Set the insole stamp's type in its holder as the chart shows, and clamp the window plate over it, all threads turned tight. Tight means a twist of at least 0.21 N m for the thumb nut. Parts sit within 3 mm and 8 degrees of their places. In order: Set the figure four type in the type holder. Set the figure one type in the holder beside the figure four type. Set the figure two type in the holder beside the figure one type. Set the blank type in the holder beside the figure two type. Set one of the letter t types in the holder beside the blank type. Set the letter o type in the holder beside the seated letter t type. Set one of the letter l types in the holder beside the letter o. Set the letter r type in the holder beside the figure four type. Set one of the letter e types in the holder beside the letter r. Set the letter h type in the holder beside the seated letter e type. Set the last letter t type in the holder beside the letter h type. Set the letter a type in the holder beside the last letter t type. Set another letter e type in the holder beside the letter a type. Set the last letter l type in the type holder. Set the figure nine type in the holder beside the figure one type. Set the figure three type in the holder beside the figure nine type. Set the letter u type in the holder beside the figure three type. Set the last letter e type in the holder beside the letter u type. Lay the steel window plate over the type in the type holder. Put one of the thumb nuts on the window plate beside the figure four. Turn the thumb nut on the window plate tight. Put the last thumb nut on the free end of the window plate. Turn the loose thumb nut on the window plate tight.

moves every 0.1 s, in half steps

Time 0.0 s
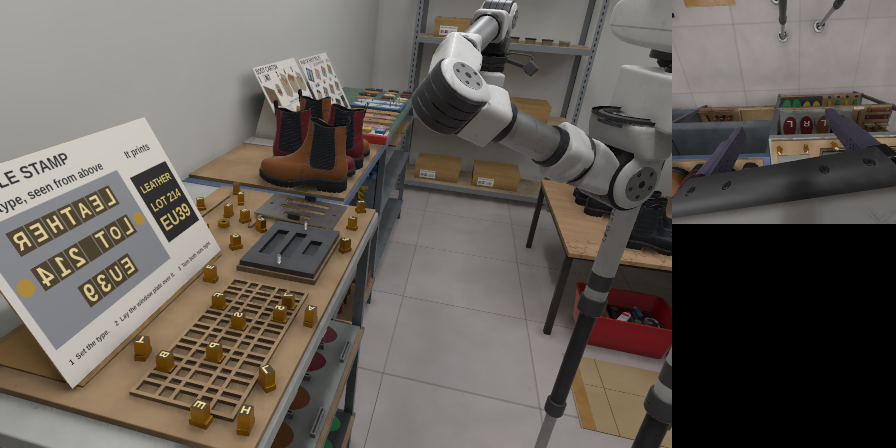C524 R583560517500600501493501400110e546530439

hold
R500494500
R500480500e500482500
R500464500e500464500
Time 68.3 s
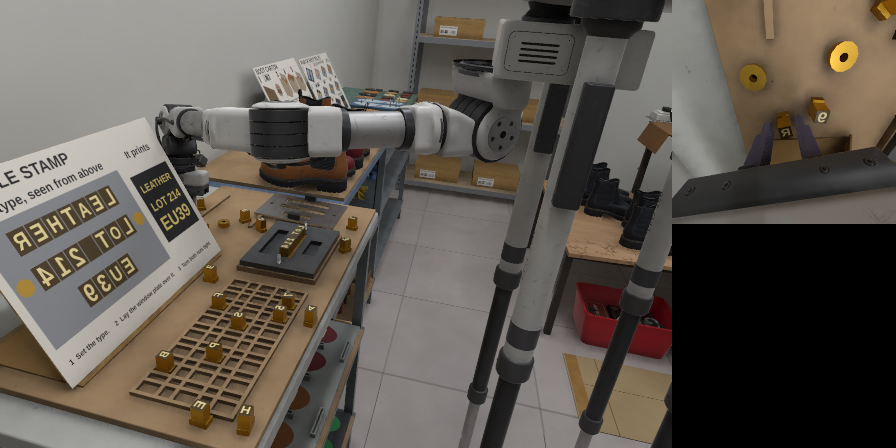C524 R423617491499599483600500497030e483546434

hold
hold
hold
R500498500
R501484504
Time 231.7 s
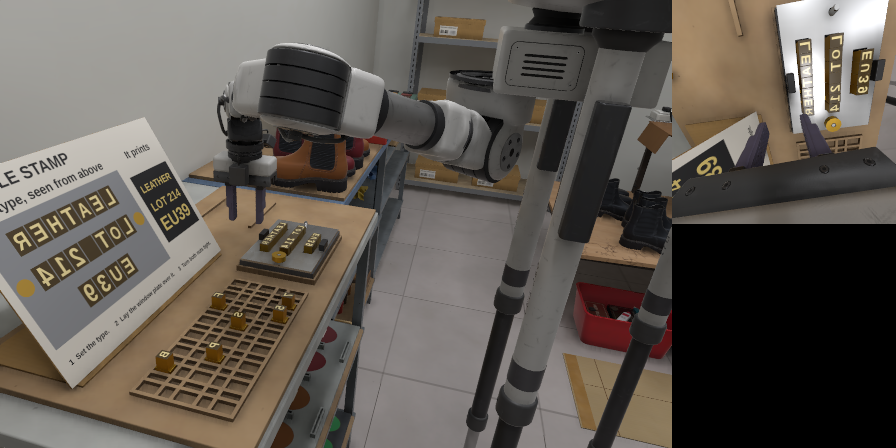C524 R459601475500600500599500487044e493523391

R405504577500444500500
R405504577501444502500
R404504575501442502500
R406512575500444500500
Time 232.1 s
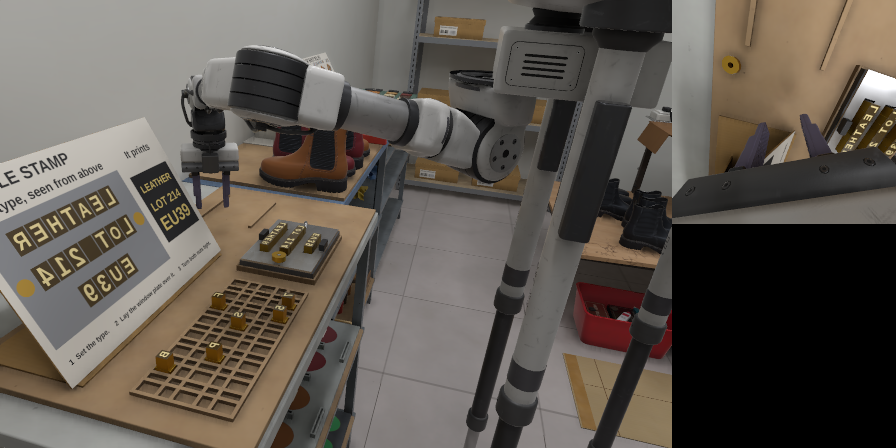C524 R439602492500600500595500530044e481526411

R406520575501444502500
R415532568499448502500
R428542556499458502500
R449540540501470502500
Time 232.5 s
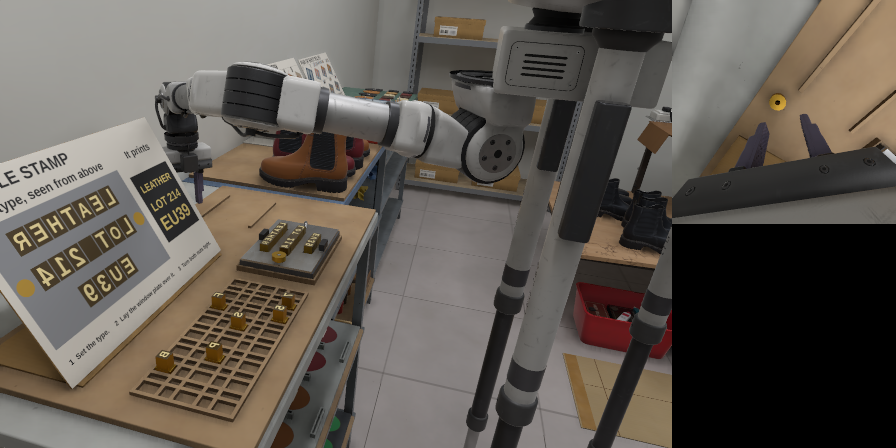C524 R422609506500600500579500561044e474533432

R469530523501482502500
R486516508501492502500
R494506502
hold
R500502500
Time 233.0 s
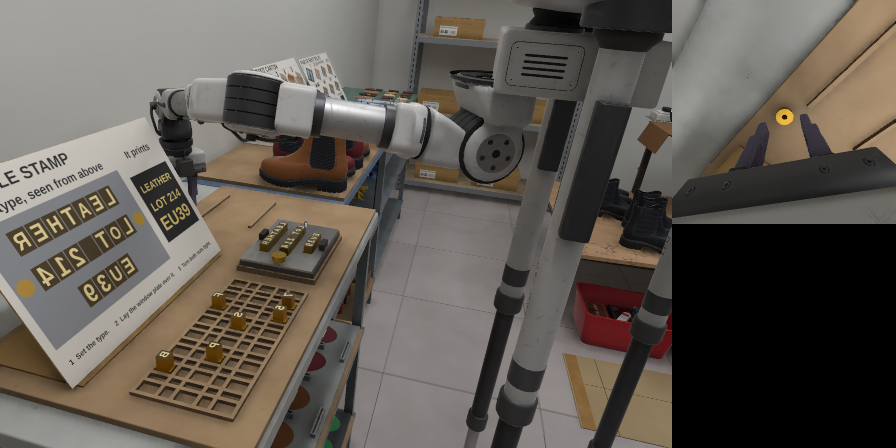C524 R419612508500600500576500566044e473537437

hold
hold
hold
R500510500
R500522500
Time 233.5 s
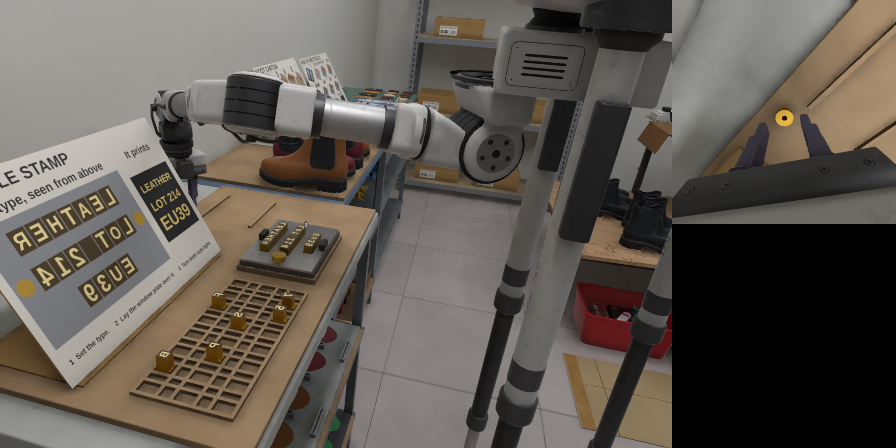C524 R419613508500600500576500565044e473537437

R500532500500502500500
R502536499
R502528499500502500500
R501518502500502500471
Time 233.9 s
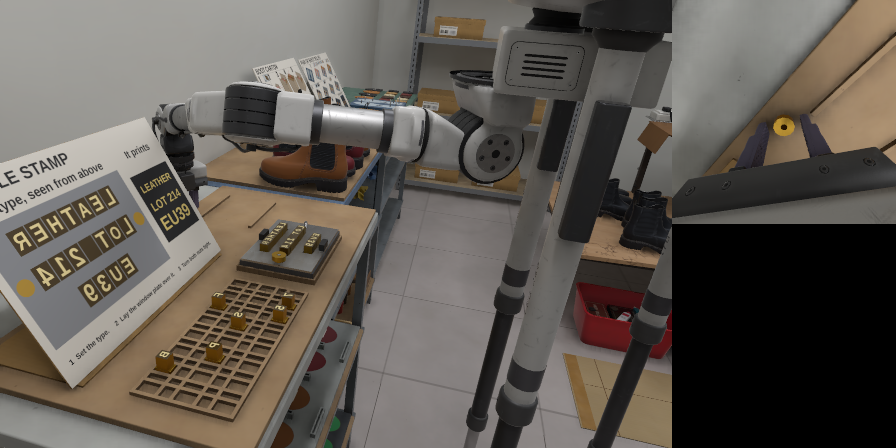C524 R419620508500600500577500564044e472541438

R500508500
hold
hold
hold
hold
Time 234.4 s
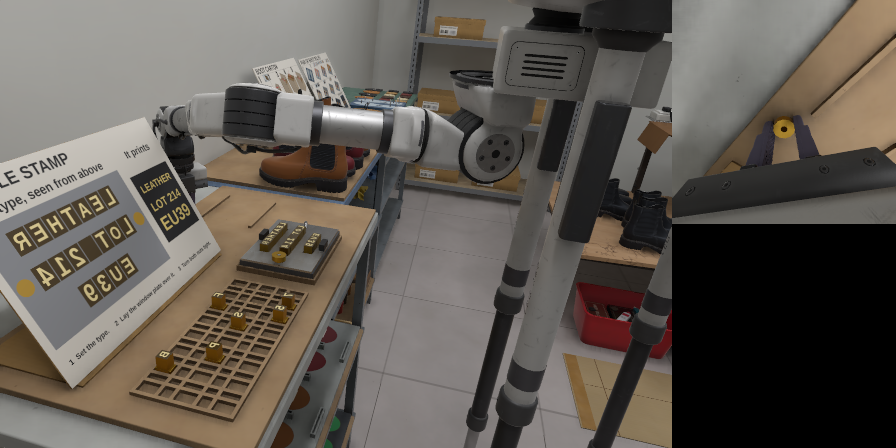C524 R419621508500600500577500564027e472541438

R500496500
R500482500
R502466499500498500500
R514448498500490500500
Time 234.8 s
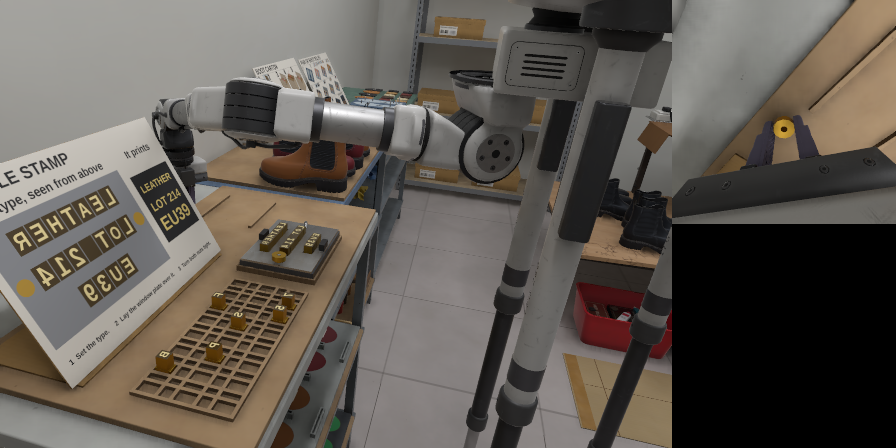C524 R420615508500600500576500565027e472539437

R530438496500480500500
R556450493500464500500
R580470489499448498500
R598486487499436498500
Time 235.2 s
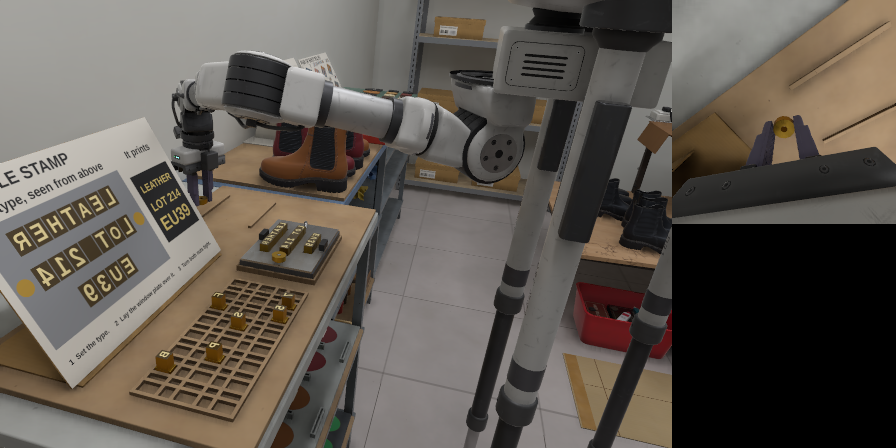C524 R431607507499600500557500582027e475529430

R608494486500428500500
R614498486500426500500
R616498486499426498500e516480460
R614498486499424498500e515490461
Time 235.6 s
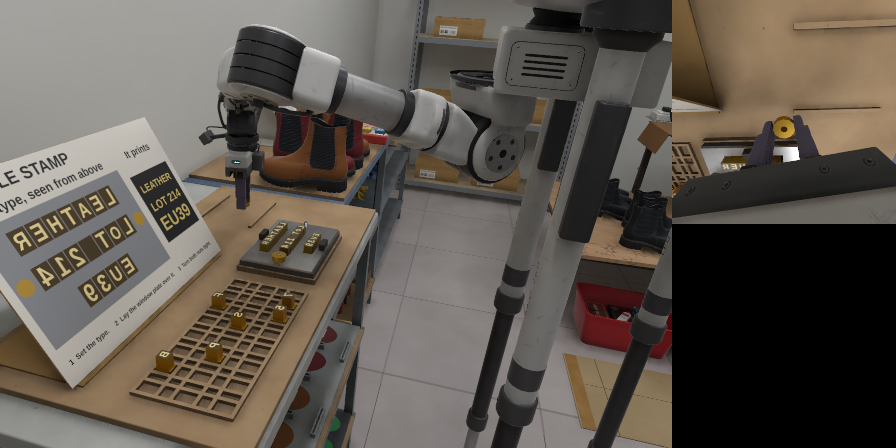C524 R458606503499600500499500600027e479521420

R614500486499424498500e510504466
R612504487500426500500e508504469
R608508486500430500500e504518474
R590510489499440498500e500516485
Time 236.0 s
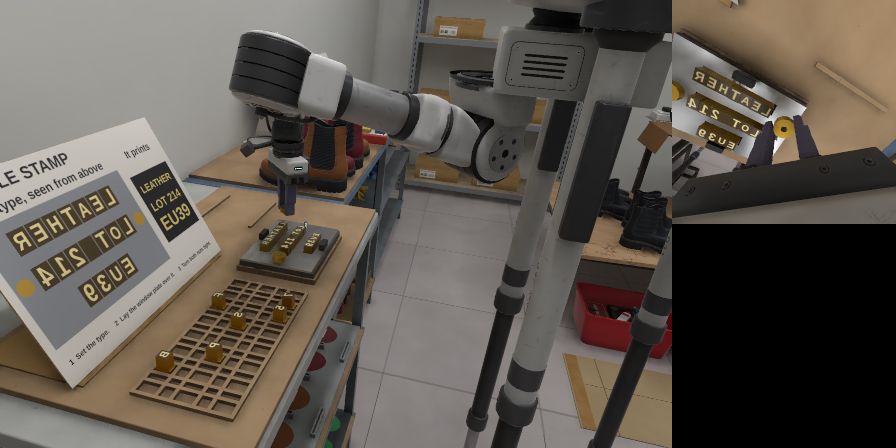C524 R482607500499600500448499585027e481522413

R570512492499452498500e499506496
R544510495500470500500
R522508498500484500500
R508504500
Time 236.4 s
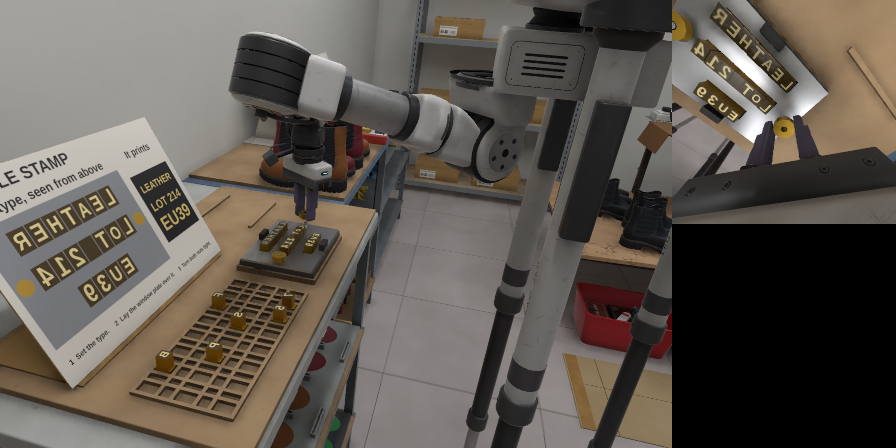C524 R490609499500600500432500573027e481522413

hold
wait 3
R498502501
R498504501
R498506501
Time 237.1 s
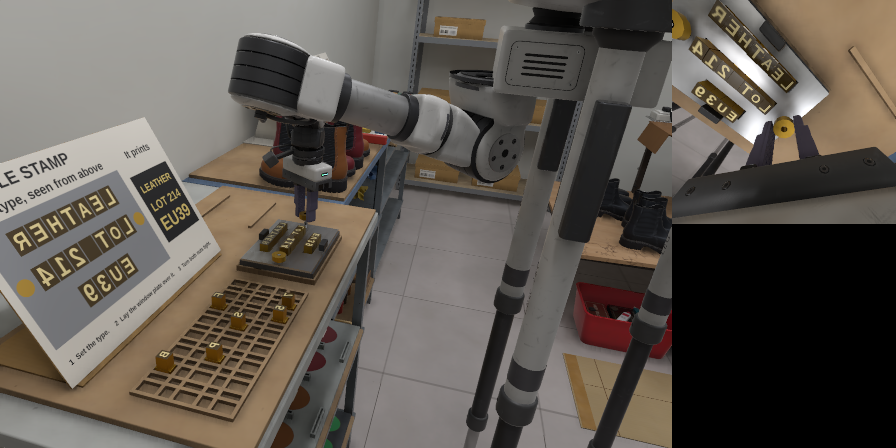C524 R490610499500600500432500573027e481523413

R501506502
R502506501
R504504501
R504504501
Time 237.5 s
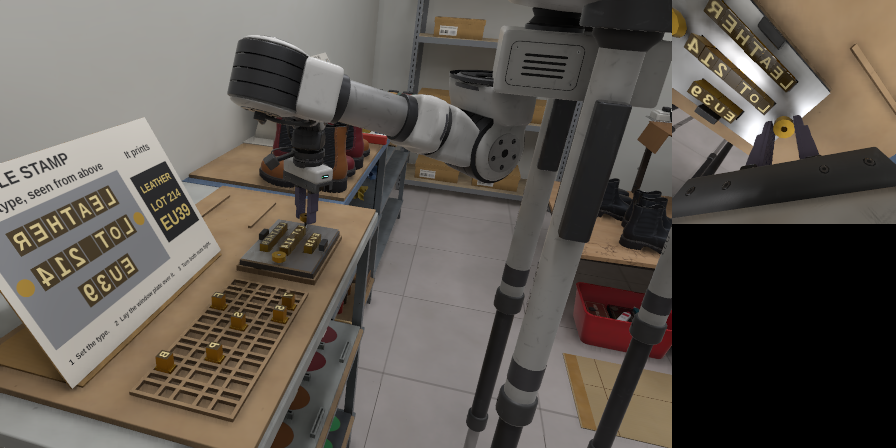C524 R490611499500600500432500573027e480523414

R501504502
R501504502
R502506499
R502506499
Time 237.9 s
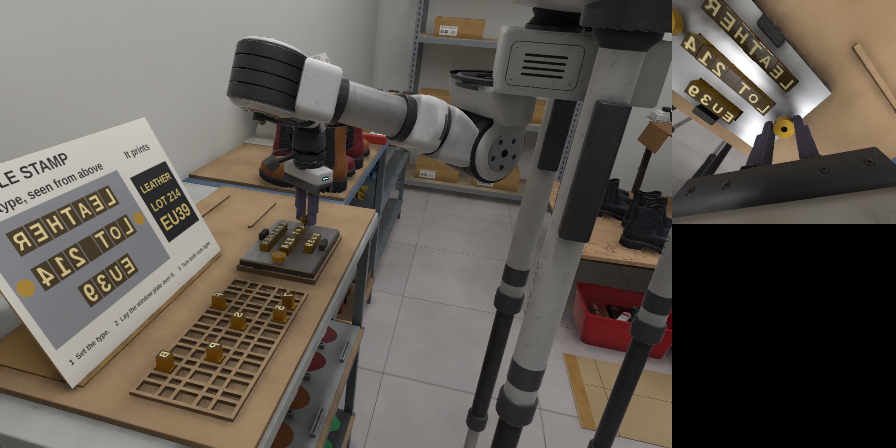C524 R491612499499600500432500573027e480524414

R500506500
R500508500
R500508500
R500506500
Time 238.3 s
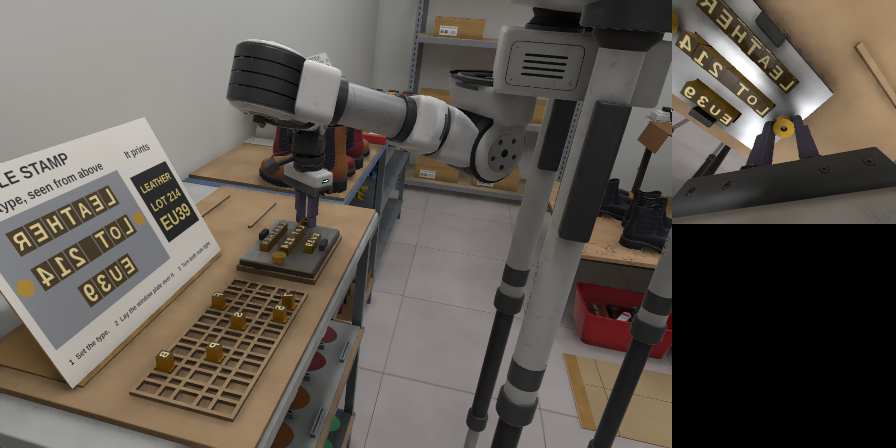C524 R491613499500600500432500573026e480524414

hold
hold
R500504500500522500500
R500504500500550500500
R500504500500580500500
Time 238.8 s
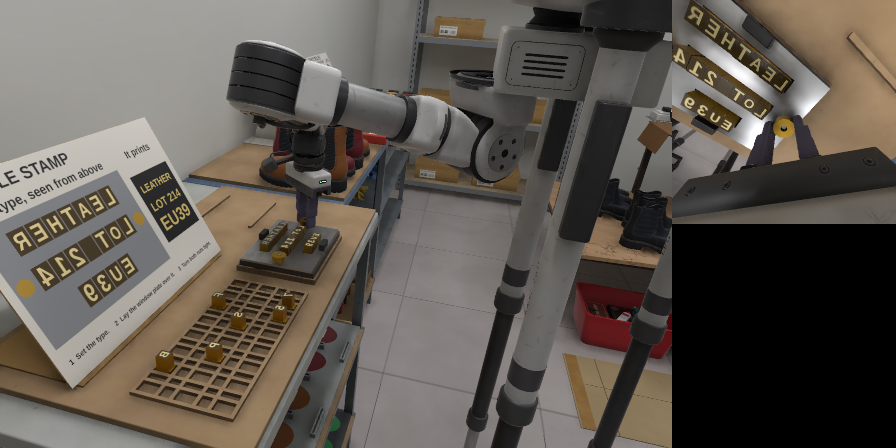C524 R491613499500600500446500584026e480525414

R500504500499600498500
R500504500499610498500
R500504500500614500500
R500504500500614500500
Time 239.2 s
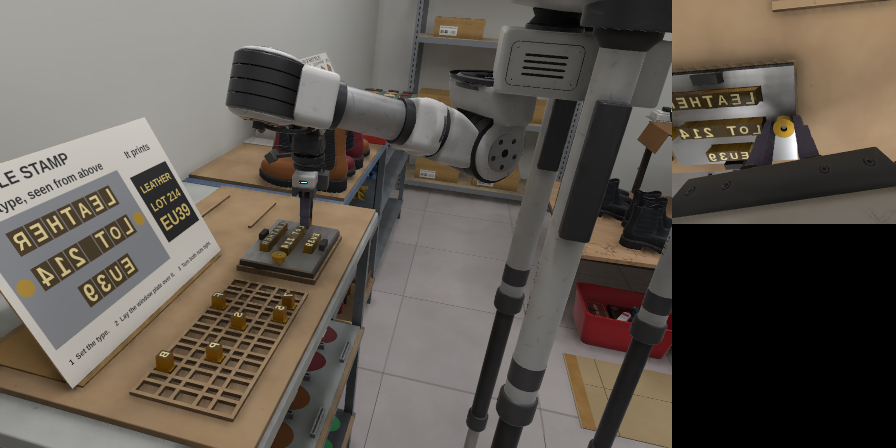C524 R491613499500600500522500598026e479526414

R500504500500614500500
R500504500502614499500
R500504500499614498500
R500504500499612498500
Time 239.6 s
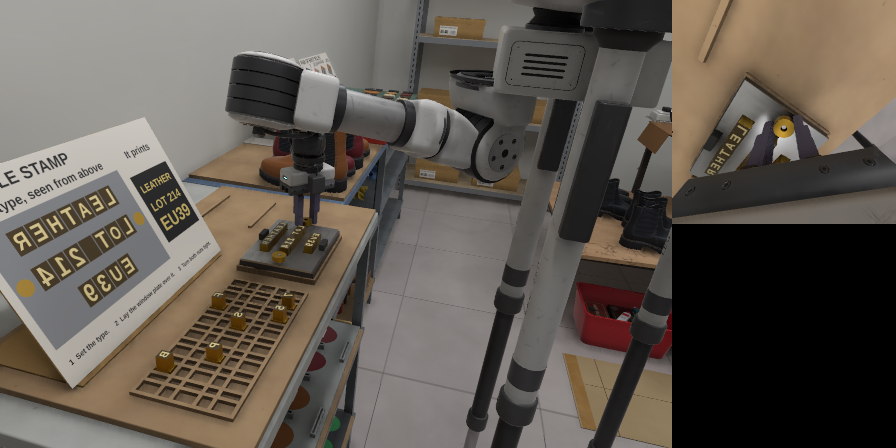C524 R490613499499600500587501549026e479528413

R500504500499612498500
R500504500502614499500
R500504500501614498500
R501504502499614498500
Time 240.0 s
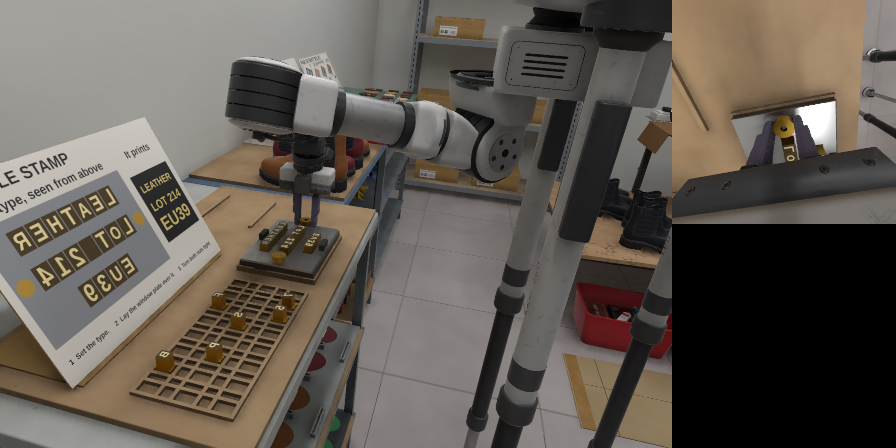C524 R490613499500600500595500467026e479529413

R501504502500614500500
R501504502500614500500
R500504500499614498500e498518499
R500504500499614498500
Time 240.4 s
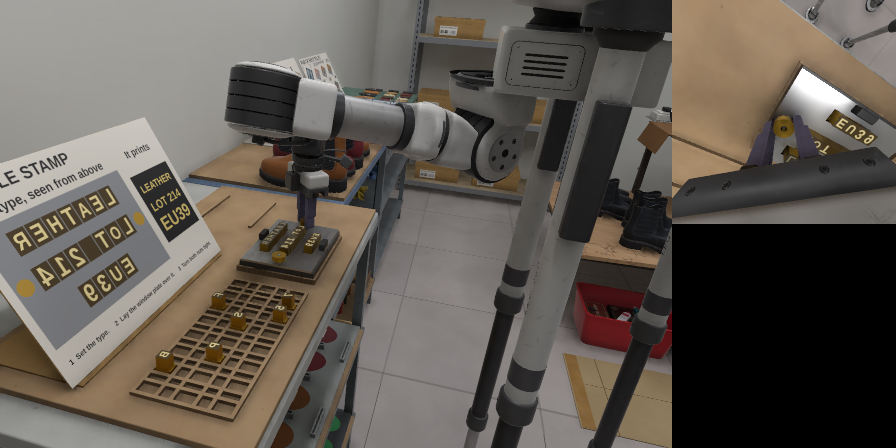C524 R490613499499600500548500412026e479531412

R500504500500614500500
R501504502500614500500
R501504502499612498500
R500504500499612498500
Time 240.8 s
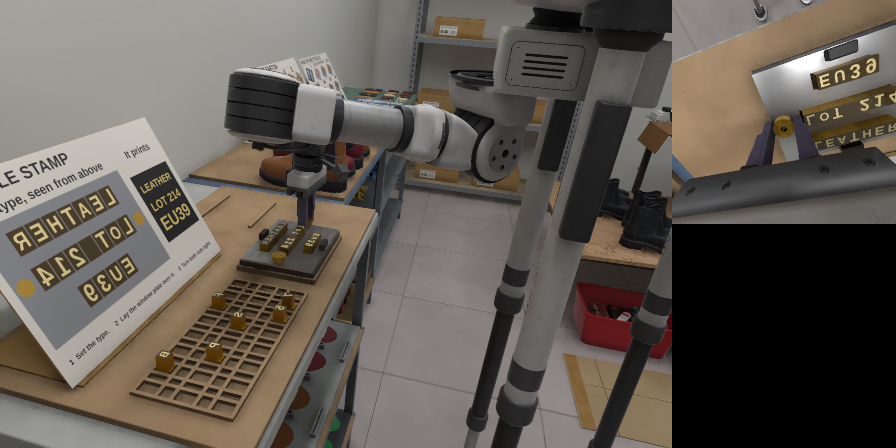C524 R490614499500600500457500410026e479533412

R500504500502614499500
R500504500502614499500
R500504500500610500500
R500504500500590500500
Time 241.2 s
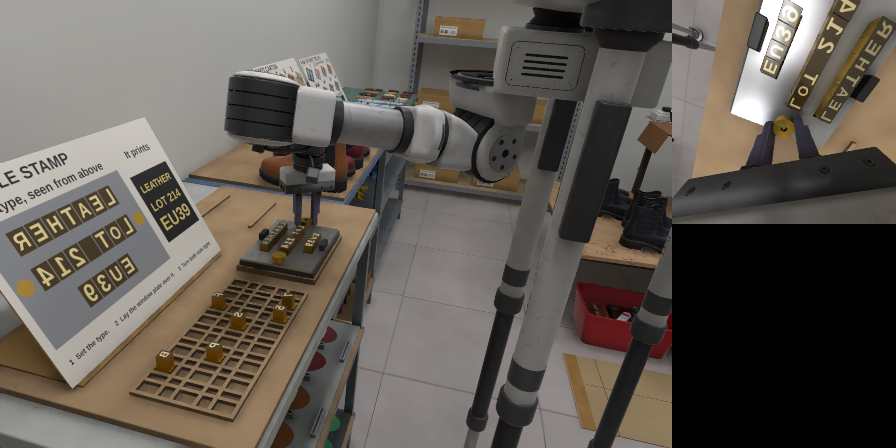C524 R490614499500600500407500462026e479533412

R500504500500566500510
R500504500500536500508
hold
hold
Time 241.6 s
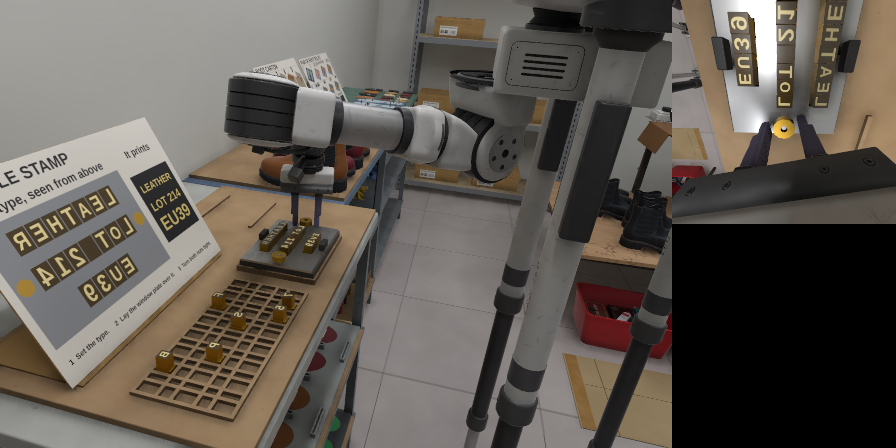C524 R490614499500600500400500502036e479534412

R500498500500498500500
R500490500500478500500
R500482500500452500500
R500484500500422500500
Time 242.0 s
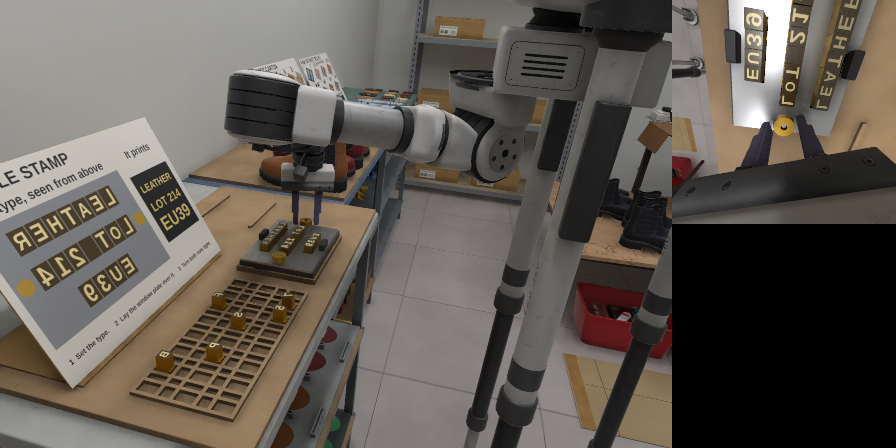C524 R490612499500600500401500484034e479532412

R500488500500400500500
R500494500500392500500
R500498500500390500500
R500500500500388500500
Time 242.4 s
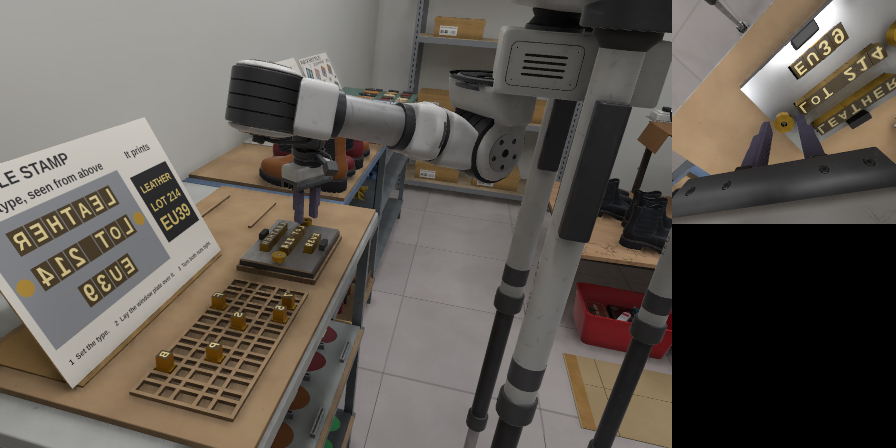C524 R490610499500600500441500419034e479530412

R500500500500388500500
R500500500500388500500
R500500500500390500500
R500500500500390500500
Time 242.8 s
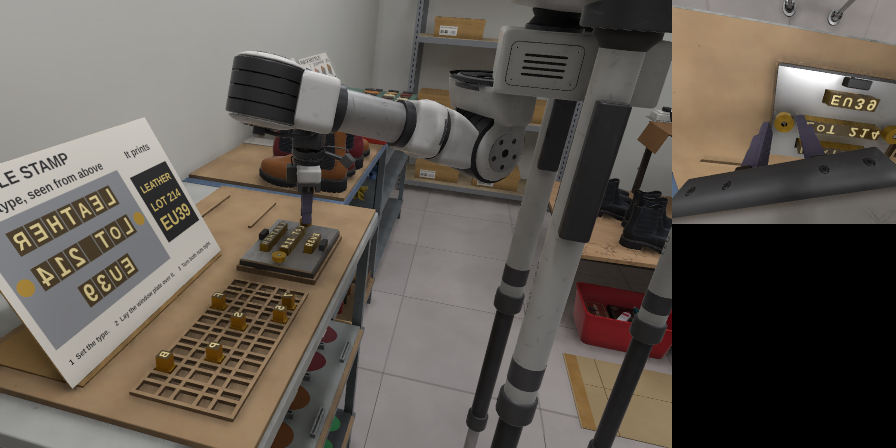C524 R490610499499600500511500401034e480527412

R500500500500388500500
R500500500500388500500
R500500500500388500500
R500500500500388500500
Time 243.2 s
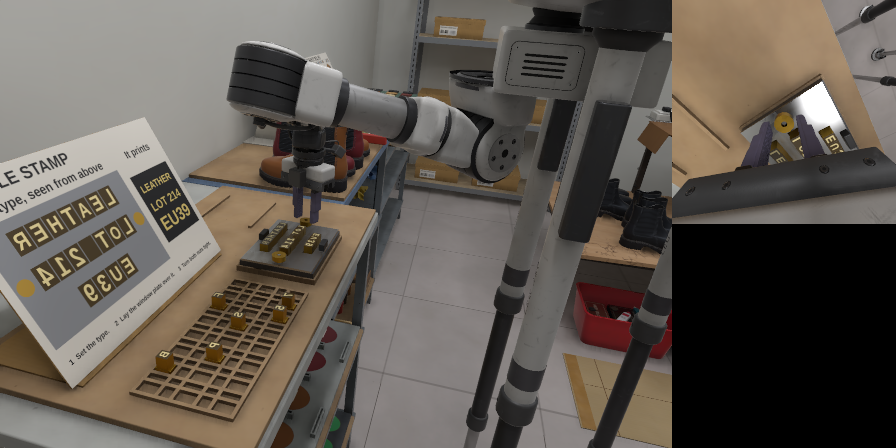C524 R490610499499600500581501442034e480524413

R500500500500390500500
R500500500500390500500
R500500500500388500500
R500500500500388500500
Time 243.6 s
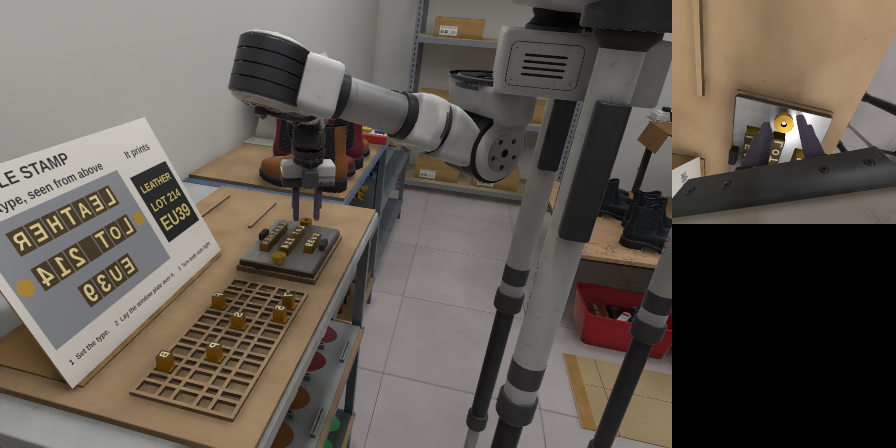C524 R491610499500600500595500531034e481521414

R500500500500388500500e500500500
R500500500500390500500e496524491
R500500500500390500500
R499502498498388501500e500498500
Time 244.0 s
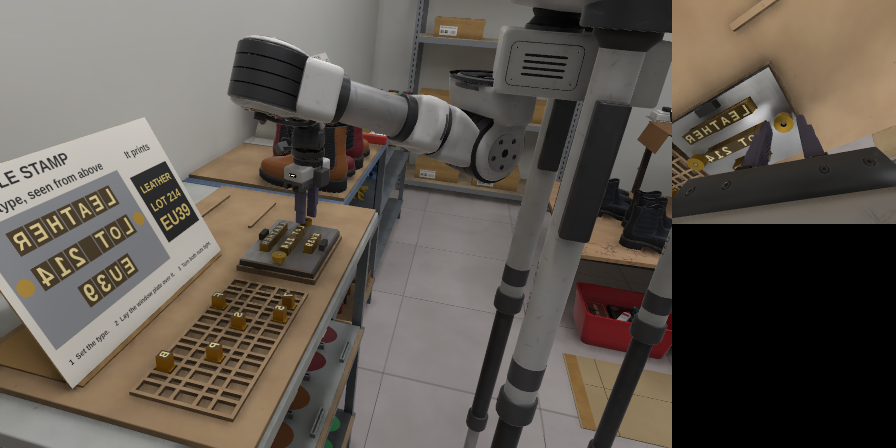C524 R490610499500600500541500591034e480523414

R500500500498388501500
R500500500498388501500
R500500500500388500500
R500506500501390502500
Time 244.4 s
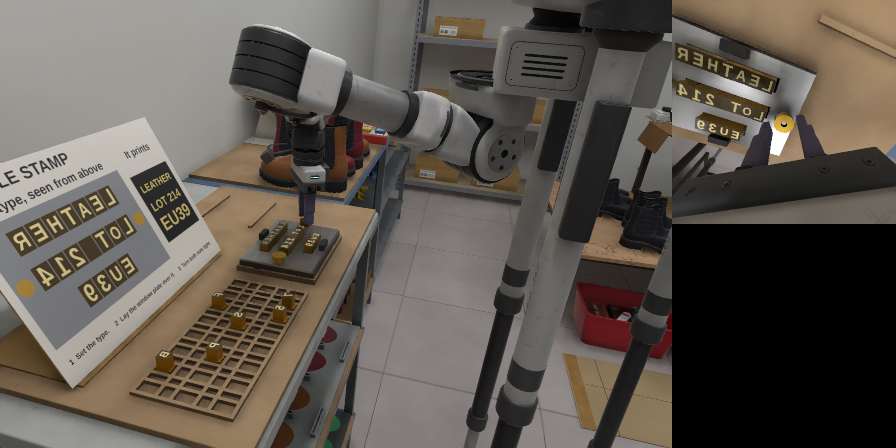C524 R490611499500600500459500591034e481520415

R500510500500394500500
R500512500500412500500
R500512500498436501480
R500506500500466500500
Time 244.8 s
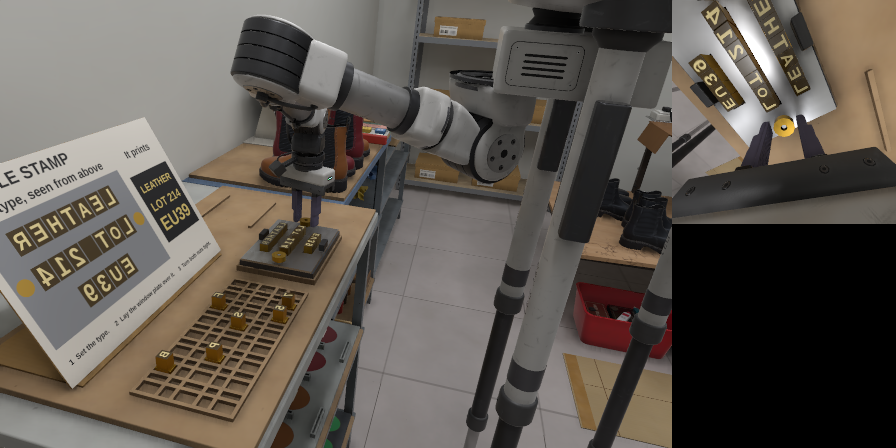C524 R490613499500600500414500551034e481518417

R500502500500488500500
hold
hold
hold
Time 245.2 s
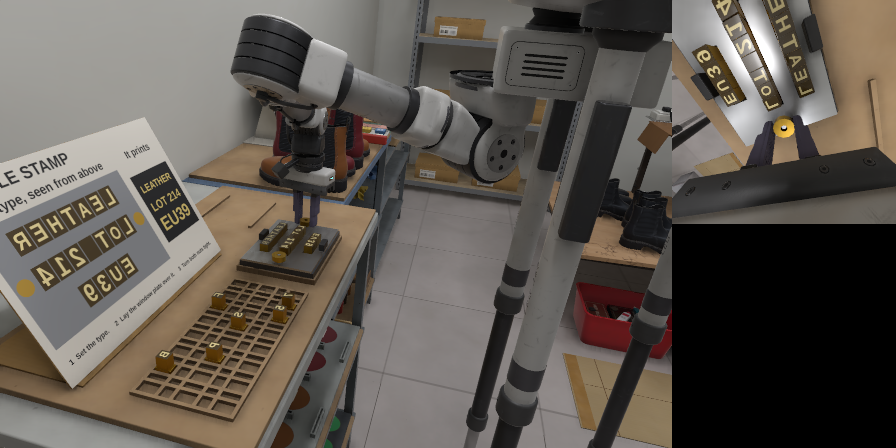C524 R490613499500600500409500542026e481518417

hold
hold
R500500500500524500500
R500500500500552500500
R500500500500578500500e496518493
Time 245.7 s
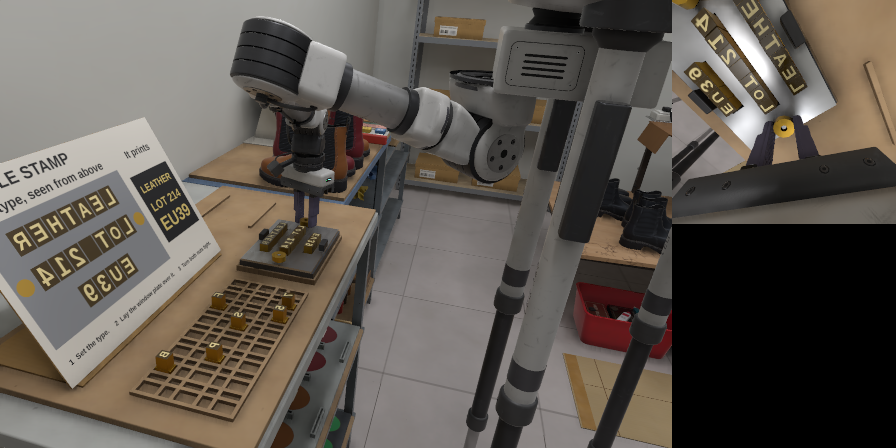C524 R490613499500600500423500564026e481518417

R500500500502598499500
R500500500502608499500
R500500500500612500500
R500500500500612500500
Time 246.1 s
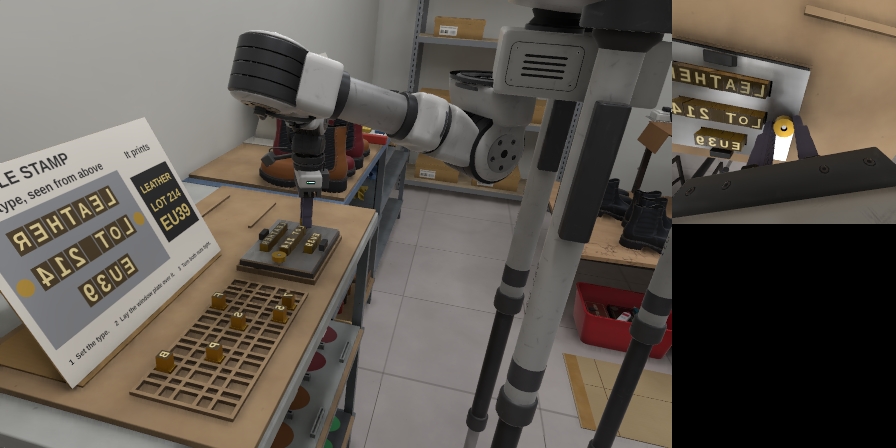C524 R490613499499600500494500600025e480522415

R500500500499612498500
R500500500499612498500
R500500500501610498500
R500500500499610498500
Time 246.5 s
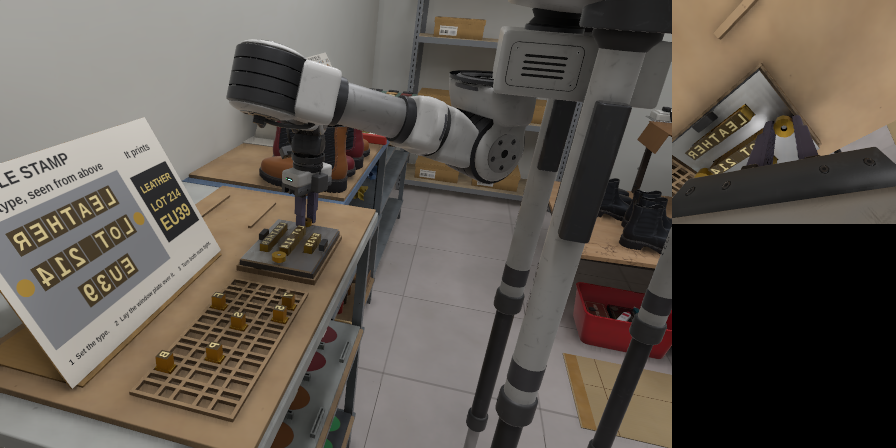C524 R490613499500600500570500572025e480525414

R500500500500612500500
R500500500502612499500
R500500500499612498500
R500500500499612498500
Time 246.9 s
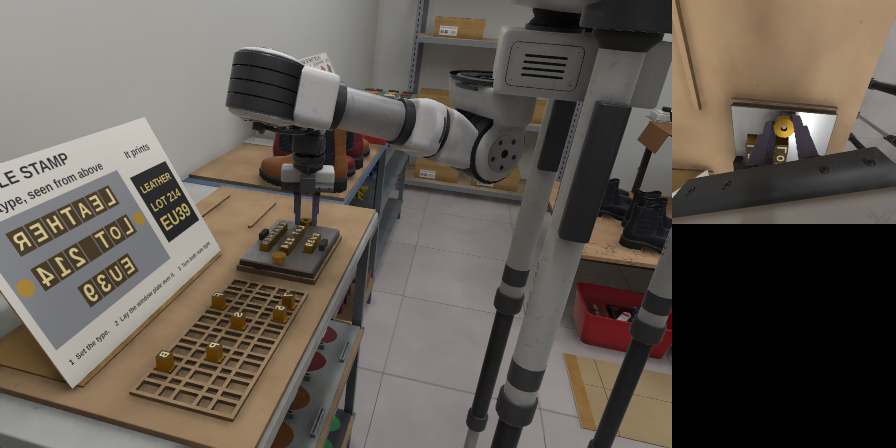C524 R490613499499600500600501496025e479527414

R500500500501610498500
R500500500501610498500
R500500500499612498500
R500500500500612500500
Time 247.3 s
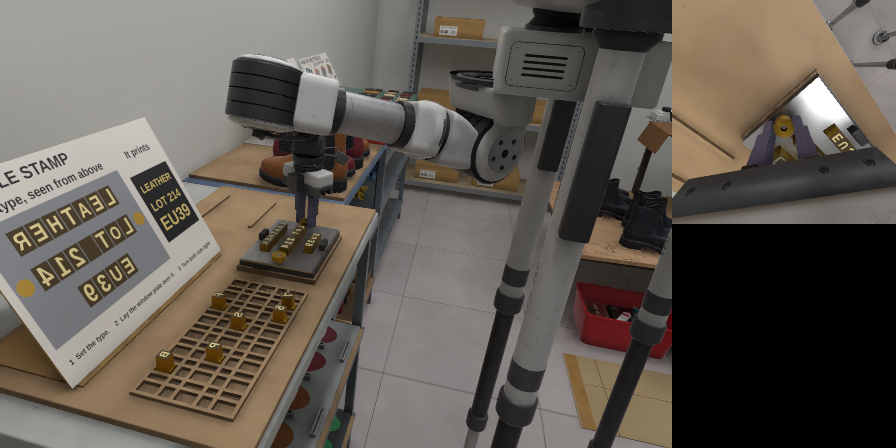C524 R490613499499600500572501430025e479529413

R500500500499612498500
R500500500499612498500
R500500500500612500500
R500500500500610500500
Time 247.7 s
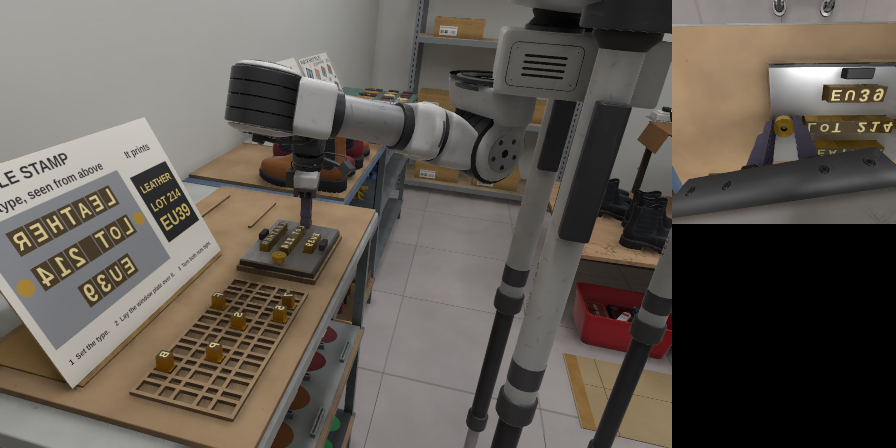C524 R490613499500600500496500400025e479530413

R500500500500610500500
R500500500500612500500
R500500500499612498500
R500500500499612498500
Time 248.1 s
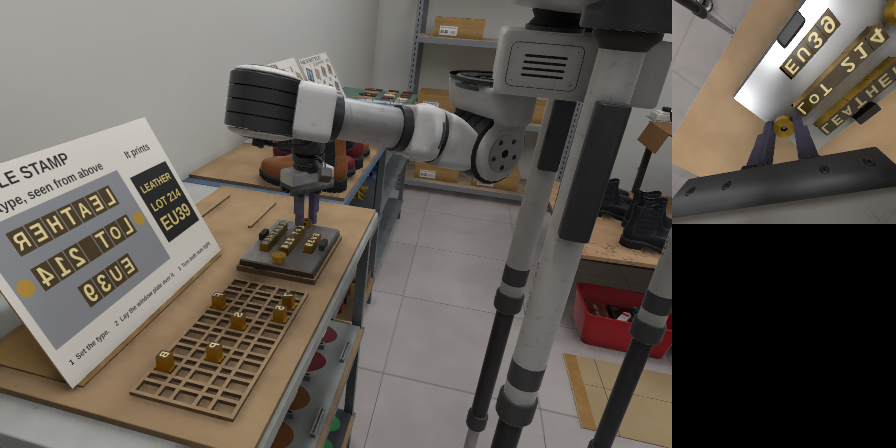C524 R490613499500600500417500444025e479531412

R500500500500608500500
R500500500500588500500
R500500500500564500510
R500500500500534500500
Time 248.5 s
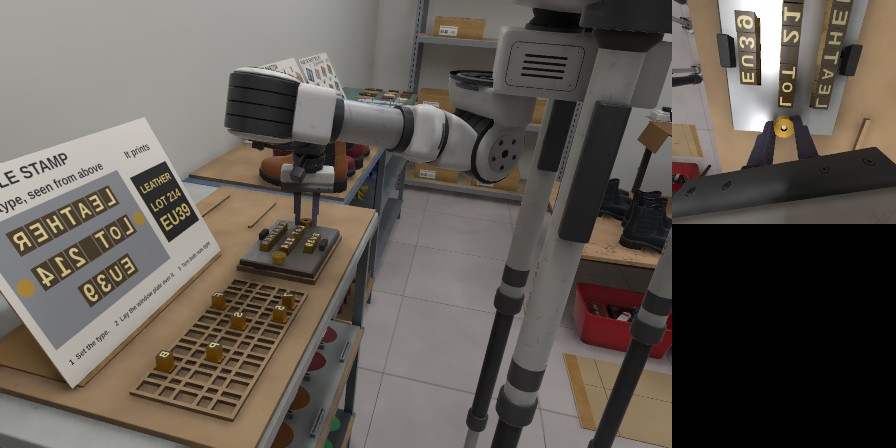C524 R490613499499600500400499500025e479532412

hold
hold
hold
hold
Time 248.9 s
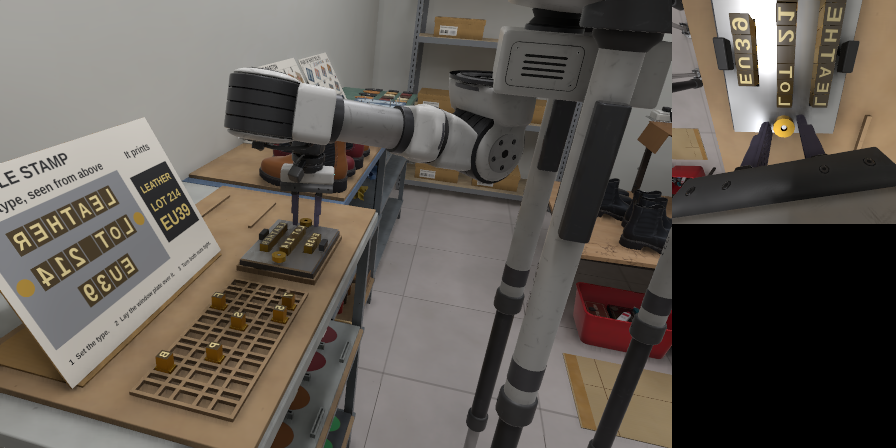C524 R490613499500600500400500501035e479532412

R500498500500496500500
R500492500500478500500
R500486500500452500500
R500486500500422500500
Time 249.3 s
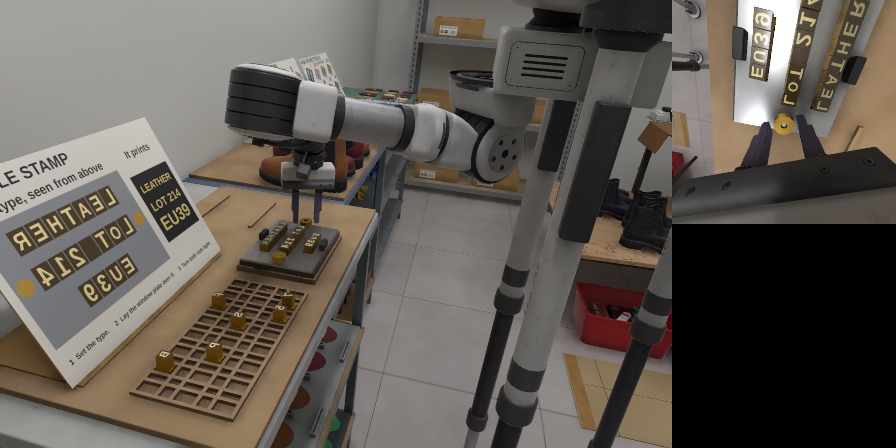C524 R490611499500600500403500476035e479531412

R500490500500402500500
R500496500500392500500
R500498500500388500500
R500500500500388500500
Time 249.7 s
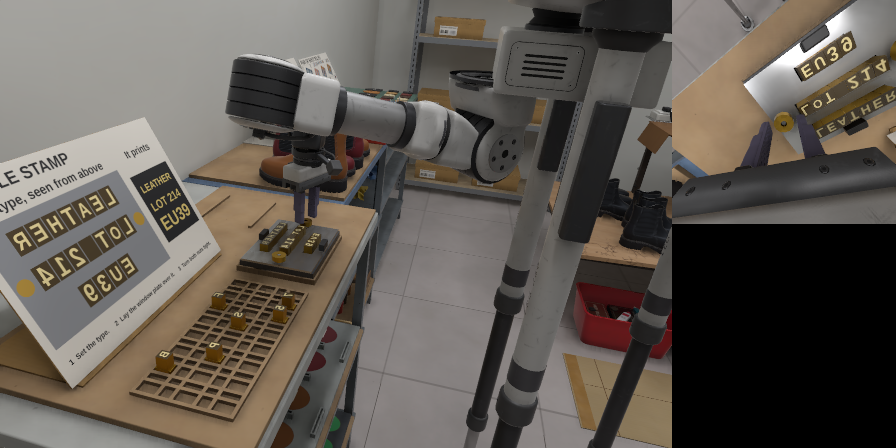C524 R490610499500600500442500419035e480528412

R500500500500388500500
R500500500500390500500e501496502
R500500500500390500500
R500500500500388500500
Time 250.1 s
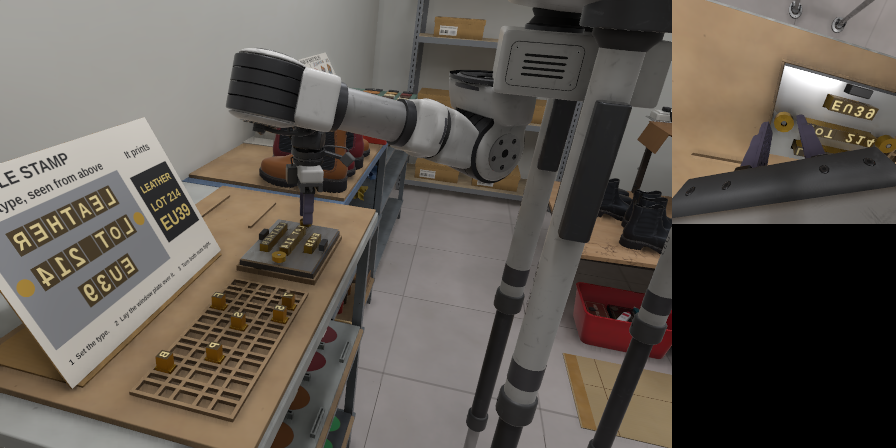C524 R490610499500600500532500405035e480527413

R500500500500388500500
R500500500500388500500
R500500500500388500500
R500500500500390500500
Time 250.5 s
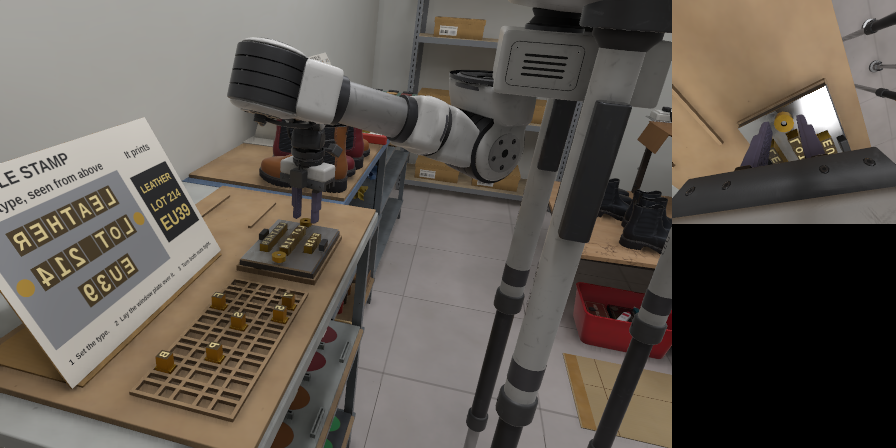C524 R490611499500600500592500460035e480524413

R500500500500390500500
R500500500498388501500
R500500500498388501500
R500500500500390500500e498516492
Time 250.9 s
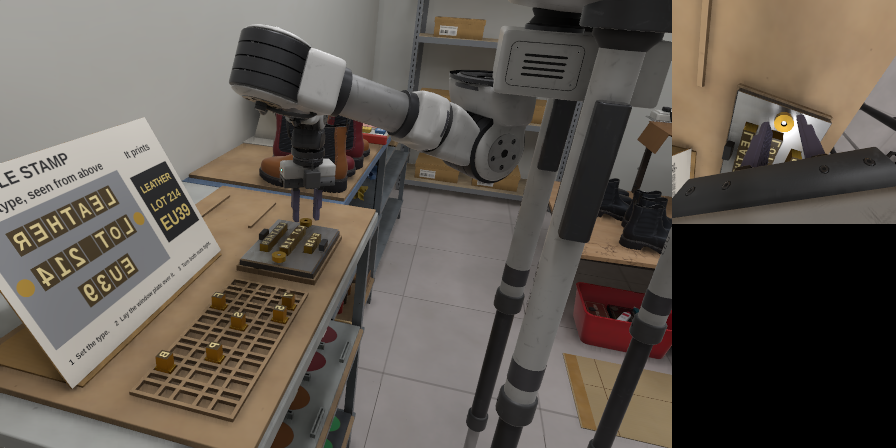C524 R490610499500600500591500541035e481520415

R500500500501390502500e496524491
R500500500501388502500
R501500502500388500500
R500500500500388500500
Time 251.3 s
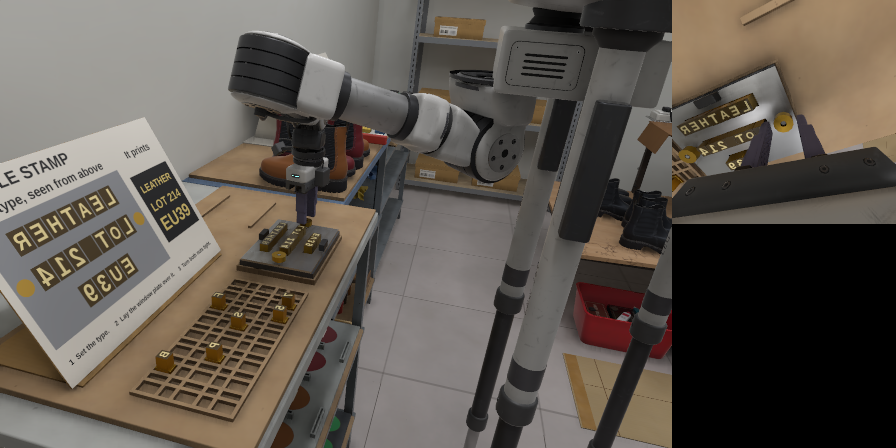C524 R491611499500600500530500595035e481522414

R499500498498388501500
R500500500500390500500e497518497
R501500502500390500500e494528493
R500506500500388500500
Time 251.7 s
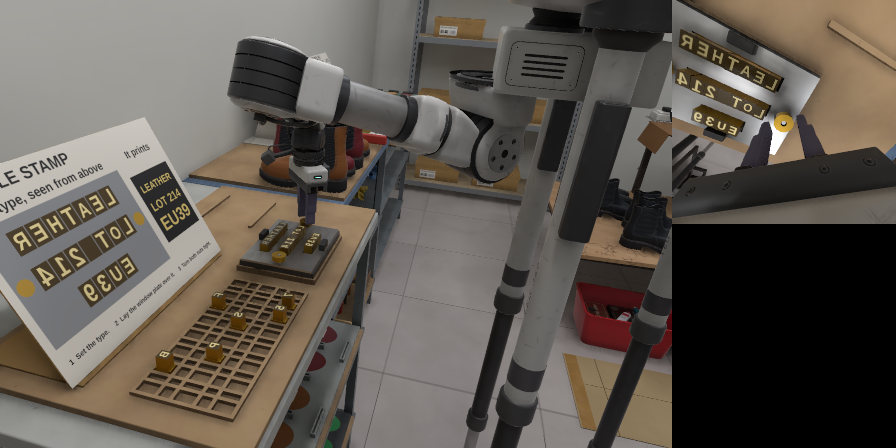C524 R490611499500600500449500586035e480524414

R500510500498392501500
R500514500498412501500
R500514500500436500480
R500508500500466500500
